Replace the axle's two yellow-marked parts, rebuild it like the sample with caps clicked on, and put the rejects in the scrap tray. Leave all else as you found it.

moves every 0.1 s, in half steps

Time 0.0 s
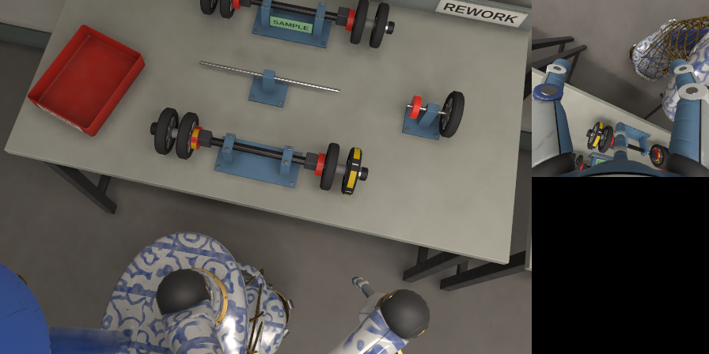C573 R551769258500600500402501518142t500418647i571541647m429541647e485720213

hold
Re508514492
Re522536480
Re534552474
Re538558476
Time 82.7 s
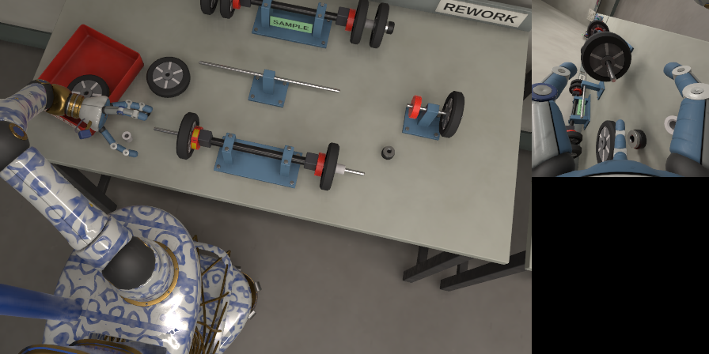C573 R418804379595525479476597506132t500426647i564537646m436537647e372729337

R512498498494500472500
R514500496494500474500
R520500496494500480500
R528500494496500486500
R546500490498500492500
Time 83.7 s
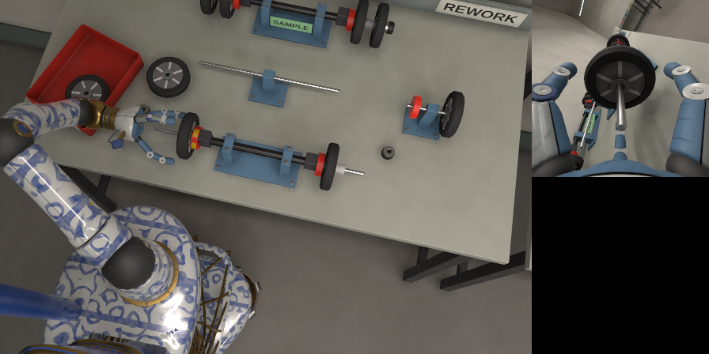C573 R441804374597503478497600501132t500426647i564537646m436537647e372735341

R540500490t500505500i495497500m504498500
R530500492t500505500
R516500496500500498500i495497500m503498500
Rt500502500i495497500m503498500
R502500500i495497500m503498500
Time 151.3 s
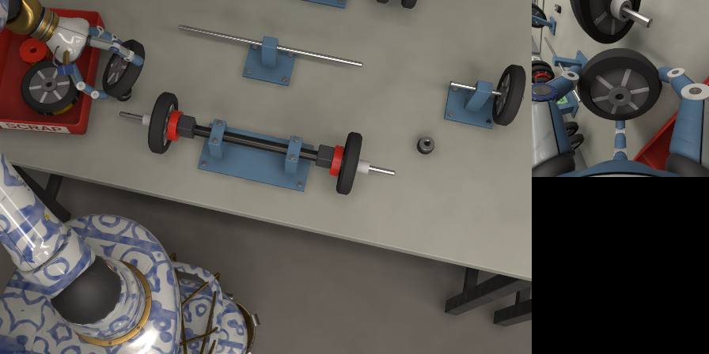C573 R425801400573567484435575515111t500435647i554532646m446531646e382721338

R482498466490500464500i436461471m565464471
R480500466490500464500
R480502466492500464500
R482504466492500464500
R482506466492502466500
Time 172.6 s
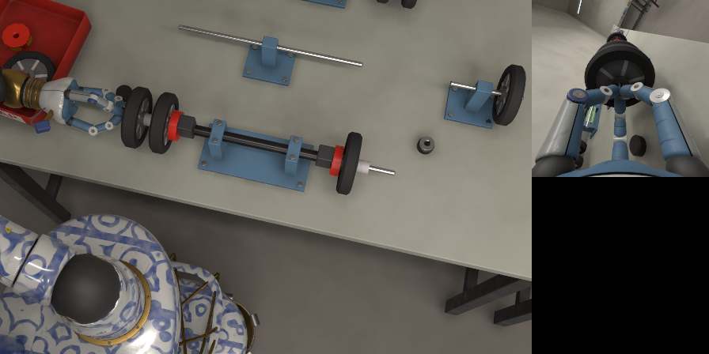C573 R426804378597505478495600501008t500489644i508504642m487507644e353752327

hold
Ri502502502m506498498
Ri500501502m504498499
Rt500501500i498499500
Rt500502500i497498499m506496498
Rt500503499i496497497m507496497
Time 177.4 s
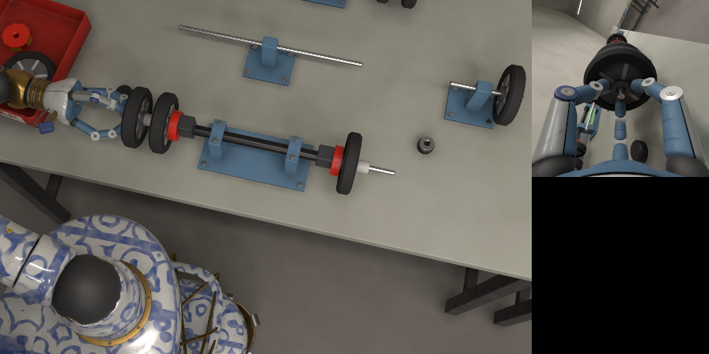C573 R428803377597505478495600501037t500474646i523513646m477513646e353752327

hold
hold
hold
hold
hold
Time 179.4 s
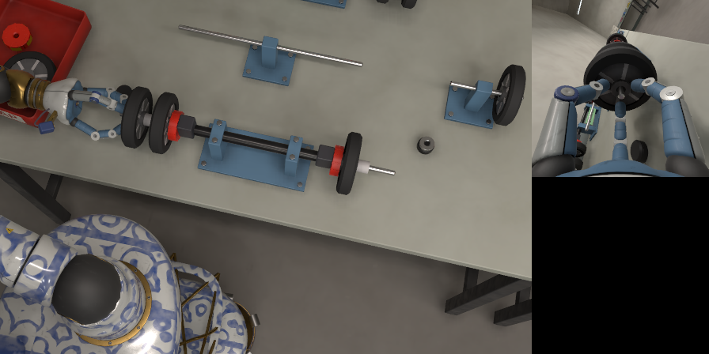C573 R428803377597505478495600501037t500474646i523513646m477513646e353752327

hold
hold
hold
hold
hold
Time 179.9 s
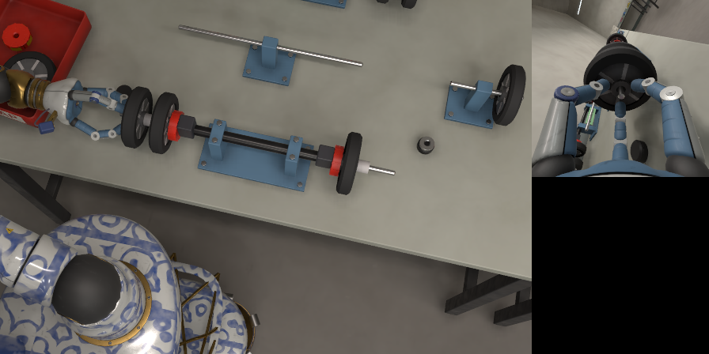C573 R428803377597505478495600501037t500474646i523513646m477513646e353752327

hold
hold
hold
hold
hold
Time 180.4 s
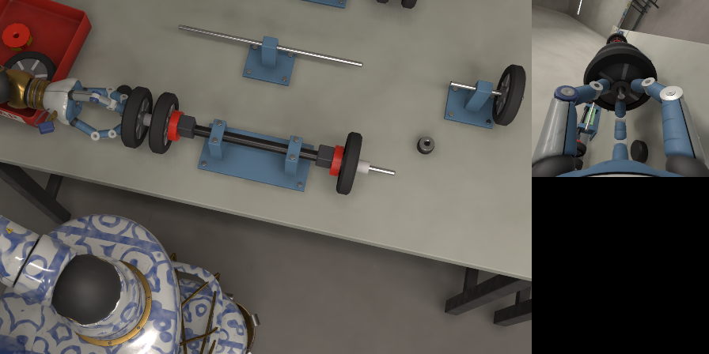C573 R428803377597505478495600501037t500474646i523513646m477513646e353752327

hold
hold
hold
hold
hold
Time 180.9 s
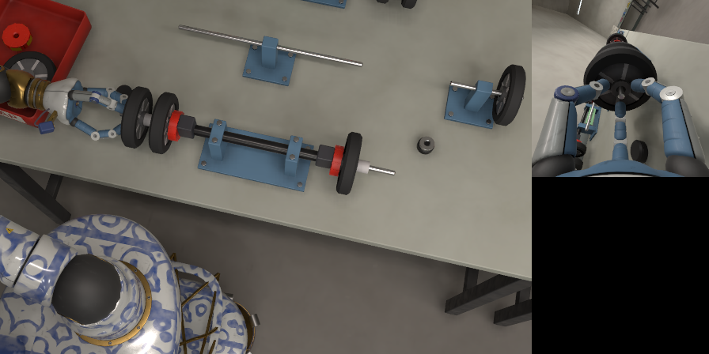C573 R428803377597505478495600501037t500474646i523513646m477513646e353752327

hold
hold
hold
hold
hold
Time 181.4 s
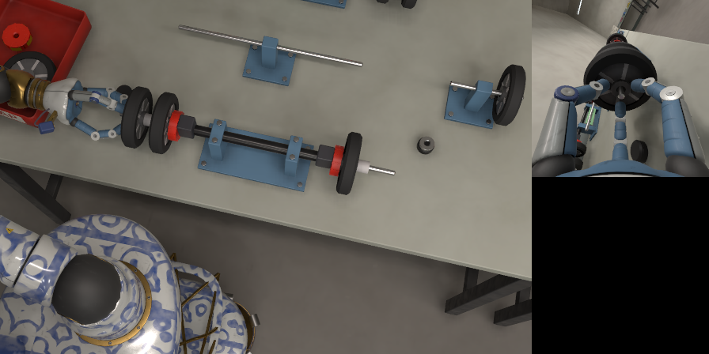C573 R428803377597505478495600501037t500474646i523513646m477513646e353752327

hold
hold
hold
hold
hold
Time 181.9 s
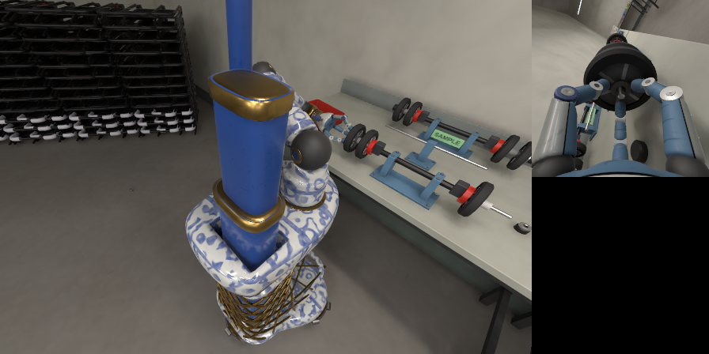C543 R590618446565505424497600504037t500474646i523513646m477513646e500566450

hold
hold
hold
hold
hold
hold
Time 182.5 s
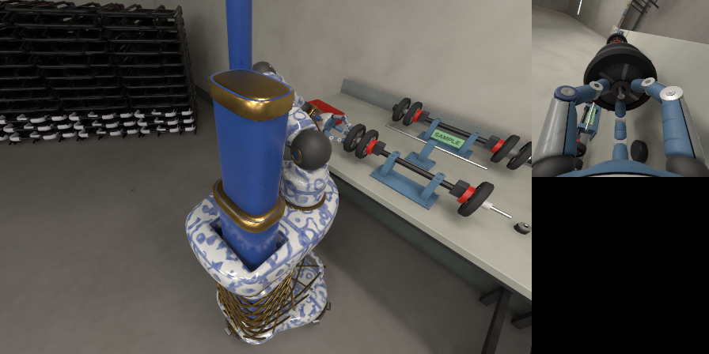C543 R590618446565505424497600504037t500474646i523513646m477513646e500566450

R488502514
R479502528501500502500t500497500i503501500m497501500
R478500531506500505500t500491500i508504500m492504500
R482500523512500509500t500486500i512507500m488507500
R486500518518500514500t500484500i514508500m486508500
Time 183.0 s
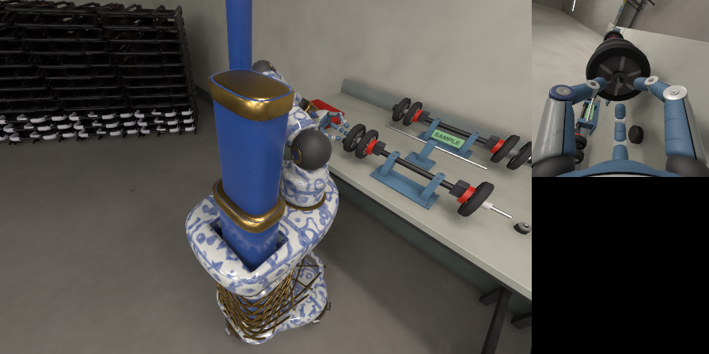C543 R586618451565509424494600507046t500469647i527515646m473515646e501564449

R490500517523500520500
R496500515528500524500e511444482
R500500513531500524500
R500502513530500523500
R501502514528500524500
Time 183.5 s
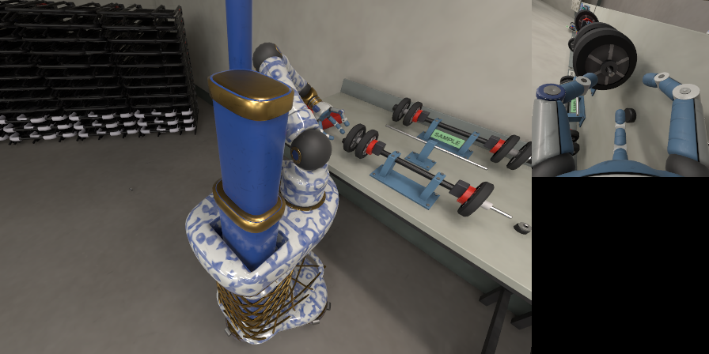C543 R584619456559542431473591532074t500455646i538522646m461522646e504549445

R501502514529500526500
R502502513531500524500
R502500513531500524500
R501500514528500524500
R500502513528500524500
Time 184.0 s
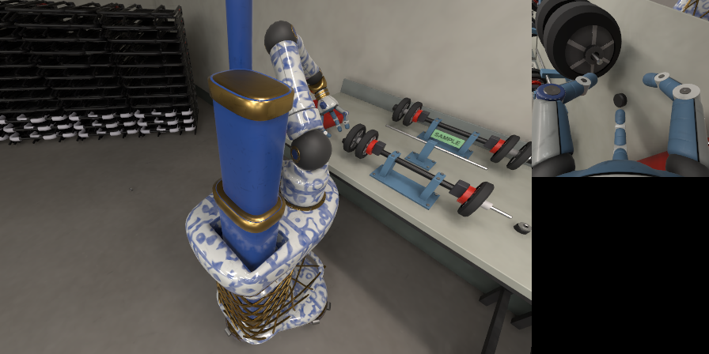C543 R584621460546571446454571554074t500455646i539522646m461522646e513535437

R501502514531500524500
R502498513531500524500e534458465
R502498513528500524500
R500500513528500524500
R500502513531500524500
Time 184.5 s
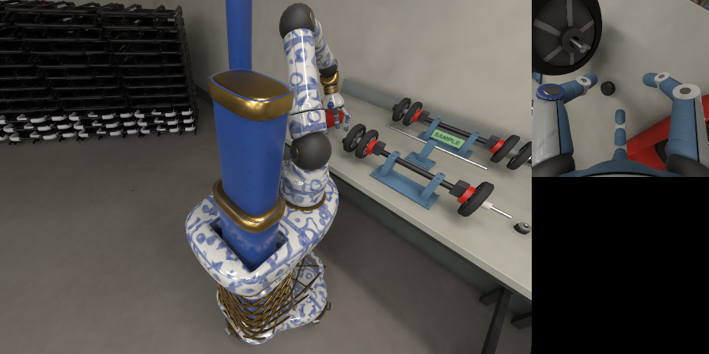C543 R583622465527591468441542569074t500455646i539522646m461522646e523524429

R500502513531500524500
R501502512529500526500
R502506509528500524500
R502512509527500522500
R501516504520500517500
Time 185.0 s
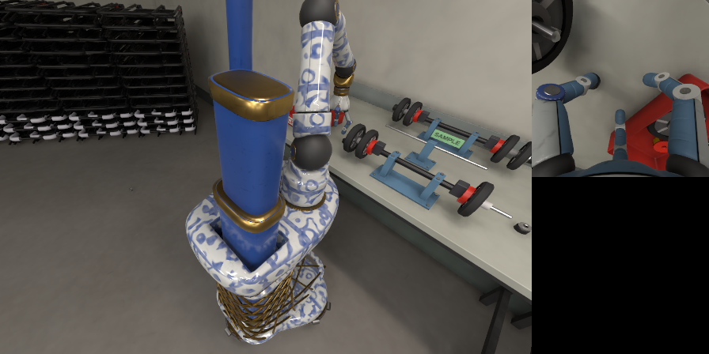C543 R583624468505600493435509576074t500455646i539522646m461522646e535517421

R501516502516500511500
hold
R500502500
hold
hold
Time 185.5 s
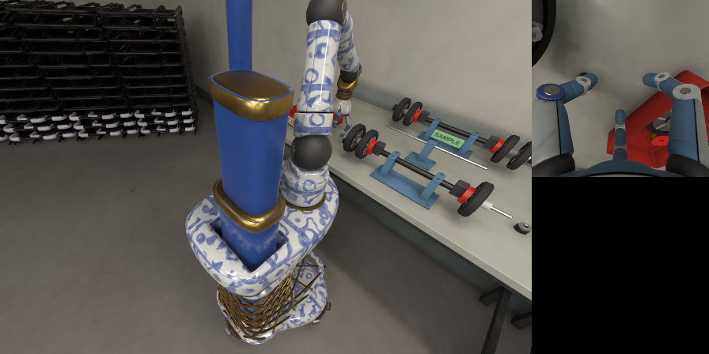C543 R583626469501600500435500576074t500455646i539522646m461522646e537516419

R500480500
R502458499502500499500
R506430501505500496500
R512412503507500492500e487474450
R522404506510500487500e488476447
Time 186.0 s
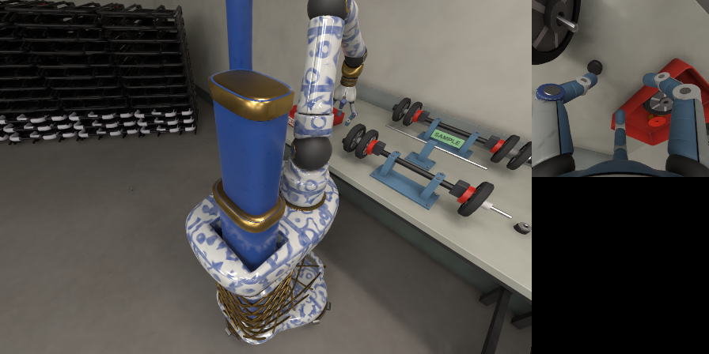C543 R584612469504600504435500576074t500455646i539522646m461522646e536512411

R530402510511500484500
R541404514511500484500
R550410517512500486500
R560418520512500486500
R567424522511500484500
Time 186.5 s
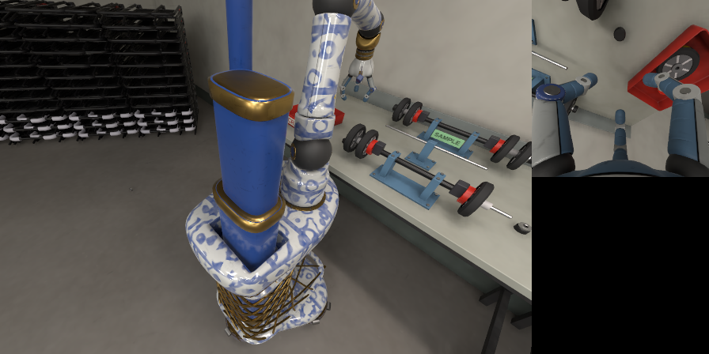C543 R598585475518597516435500576074t500455646i539522646m461522646e537508402

R573430528511500484500
R576438528512500486500
R582446529510500487500
R578454527508500491500
R562466523505500494500
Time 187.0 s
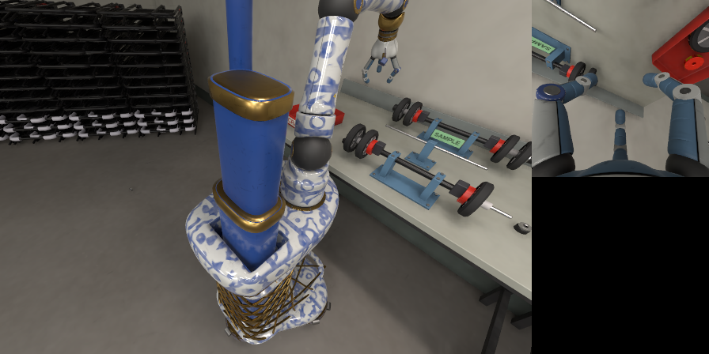C543 R617571482527593523435500576074t500455646i539522646m461522646e542512409

R542480516
R520490507
hold
R500498500
hold
R498500501t500497500i503502500m498502500
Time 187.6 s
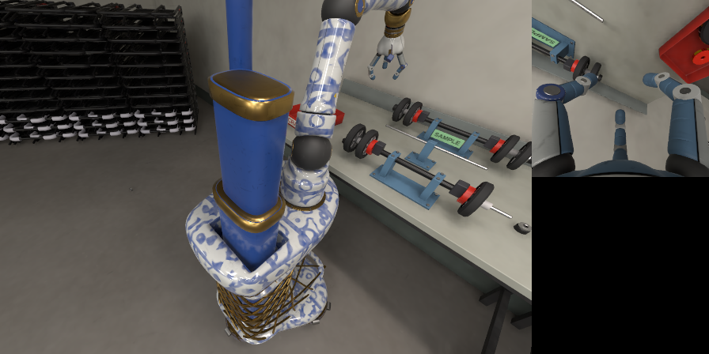C543 R623568484529593524435500576074t500455646i539522646m461522646e545514413

R481500504t500492500i508504500m493504500
R458500507t500486500i512507500m488507500e474492492
R428502511496496501500t500483500i515509500m485509500
R406502515493490500500t500485500i514508500m486508500
R396506515488484501500
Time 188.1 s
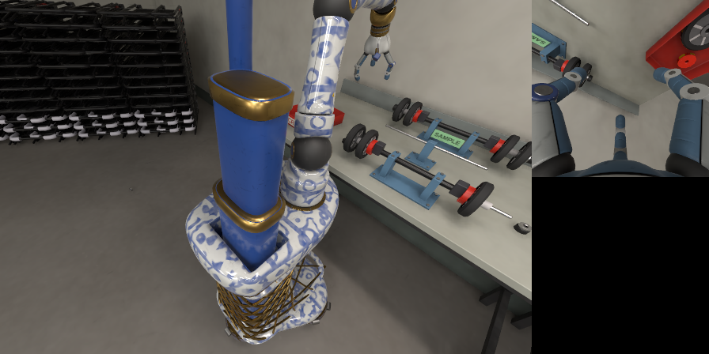C543 R611568486528593523433502574104t500439647i552530647m449530647e538511409

R392508513487480502500
R391510512484478502500
R392510506482476503500
R390514503482476503500
R394516502482476503500
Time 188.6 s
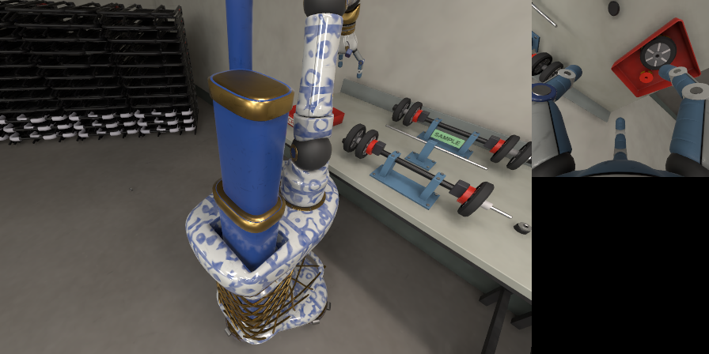C543 R582571488523596516420510559118t500433647i558533647m442533647e532509404

R392518499482474503500
R392520496482474503500
R394522492482476503500
R396524491482478503500e472502503
R396526488482478503500e471504504
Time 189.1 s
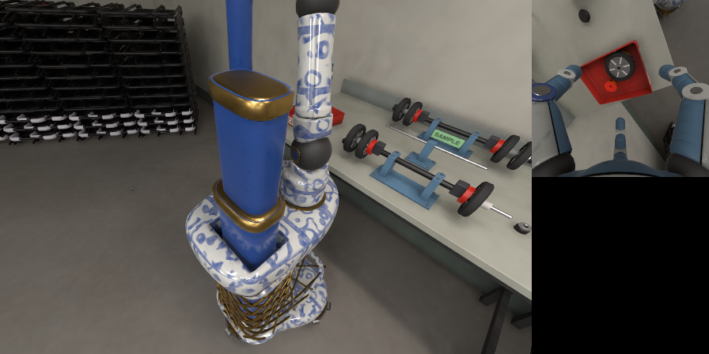C543 R549577486520598504408517535118t500433647i558533647m442533647e526509403

R396528485482476503500e474506505
R398530481484476502500e474506505
R399530478484476502500
R399532476482478503500
R401534474484478505500
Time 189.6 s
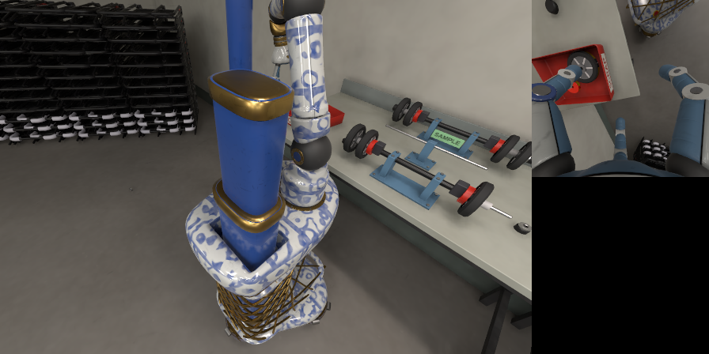C543 R524584481519598494403520513118t500433647i558533647m442533647e519511404

R400536473485478504500
R403538470484478502500
R403540468484478502500
R405540466485478504500
R405540464485480504500e457518510
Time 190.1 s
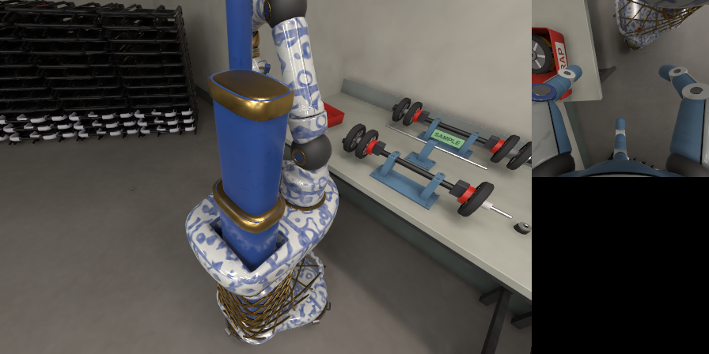C543 R497595472520597484402518490118t500433647i558533647m442533647e510514408

R407542462487482502500e453520508
R410542460491488502500
R418540461494492502500
R437532470
R456522478498498501500
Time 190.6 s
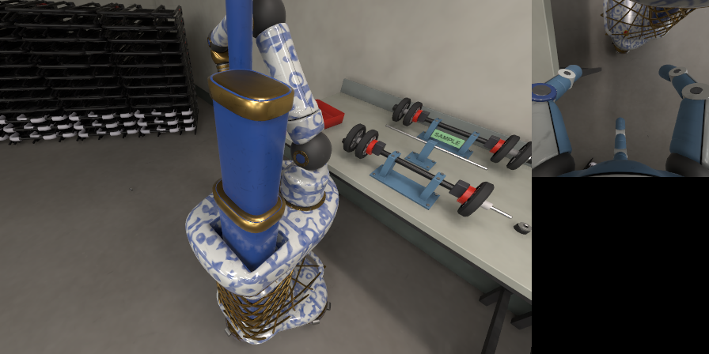C543 R474606461522595478404516476118t500433647i558533647m442533647e499519409

R479510488
hold
hold
hold
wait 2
B500501500
